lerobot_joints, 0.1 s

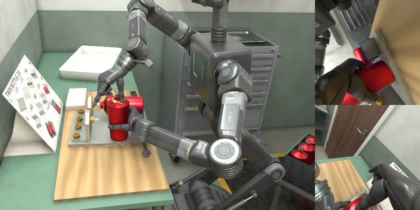R joints 129 2 -114 98 70 -47 85, 485 143 227, 17 10 -98, 86 46 20, 72, tips 15 -13 123, 16 105 124, 6 44 74, -10 40 66, -22 39 59. L joints 46 59 -60 114 128 -31 -151, 444 81 97, 73 -62 -29, 66 75 4, 70, tips 15 1 125, 20 -84 126, 4 -83 126, -13 -84 122, -27 -91 108. Torso joints 248. Base. Camera 554 1194 762, -21 -86 -46, -98 21 5
{"right_j1.pos": 129.1, "right_j2.pos": 2.3, "right_j3.pos": -113.7, "right_j4.pos": 98.2, "right_j5.pos": 69.8, "right_j6.pos": -47.4, "right_j7.pos": 84.7, "right_grip.pos": 75, "right_thumb_x.pos": 15.2, "right_thumb_y.pos": -12.6, "right_thumb_z.pos": 122.9, "right_index_x.pos": 15.5, "right_index_y.pos": 105.3, "right_index_z.pos": 123.8, "right_middle_x.pos": 6.3, "right_middle_y.pos": 43.6, "right_middle_z.pos": 74.0, "right_ring_x.pos": -9.5, "right_ring_y.pos": 40.5, "right_ring_z.pos": 66.0, "right_little_x.pos": -21.5, "right_little_y.pos": 38.6, "right_little_z.pos": 59.5, "left_j1.pos": 46.0, "left_j2.pos": 58.6, "left_j3.pos": -59.6, "left_j4.pos": 114.3, "left_j5.pos": 128.3, "left_j6.pos": -31.5, "left_j7.pos": -150.8, "left_grip.pos": 73, "left_thumb_x.pos": 15.4, "left_thumb_y.pos": 0.9, "left_thumb_z.pos": 124.6, "left_index_x.pos": 20.3, "left_index_y.pos": -84.3, "left_index_z.pos": 125.8, "left_middle_x.pos": 3.9, "left_middle_y.pos": -83.5, "left_middle_z.pos": 126.1, "left_ring_x.pos": -12.7, "left_ring_y.pos": -83.5, "left_ring_z.pos": 121.8, "left_little_x.pos": -27.2, "left_little_y.pos": -91.3, "left_little_z.pos": 108.2, "t1.pos": 248.3, "forward.pos": 0.0, "left.pos": 0.0, "turn_left.pos": 0.0}

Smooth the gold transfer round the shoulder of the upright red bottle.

{"right_j1.pos": 130.1, "right_j2.pos": 2.5, "right_j3.pos": -114.1, "right_j4.pos": 99.3, "right_j5.pos": 69.7, "right_j6.pos": -47.0, "right_j7.pos": 85.7, "right_grip.pos": 75, "right_thumb_x.pos": 14.9, "right_thumb_y.pos": -12.6, "right_thumb_z.pos": 123.1, "right_index_x.pos": 15.6, "right_index_y.pos": 105.4, "right_index_z.pos": 123.7, "right_middle_x.pos": 6.3, "right_middle_y.pos": 43.7, "right_middle_z.pos": 74.1, "right_ring_x.pos": -9.5, "right_ring_y.pos": 40.6, "right_ring_z.pos": 66.1, "right_little_x.pos": -21.3, "right_little_y.pos": 38.9, "right_little_z.pos": 59.0, "left_j1.pos": 46.1, "left_j2.pos": 58.5, "left_j3.pos": -59.6, "left_j4.pos": 114.2, "left_j5.pos": 128.4, "left_j6.pos": -31.6, "left_j7.pos": -150.6, "left_grip.pos": 57, "left_thumb_x.pos": 13.7, "left_thumb_y.pos": -39.3, "left_thumb_z.pos": 121.6, "left_index_x.pos": 20.7, "left_index_y.pos": -62.6, "left_index_z.pos": 123.3, "left_middle_x.pos": 4.8, "left_middle_y.pos": -71.9, "left_middle_z.pos": 124.1, "left_ring_x.pos": -12.1, "left_ring_y.pos": -77.0, "left_ring_z.pos": 121.1, "left_little_x.pos": -27.1, "left_little_y.pos": -88.1, "left_little_z.pos": 109.2, "t1.pos": 248.3, "forward.pos": 0.0, "left.pos": 0.0, "turn_left.pos": 0.0}
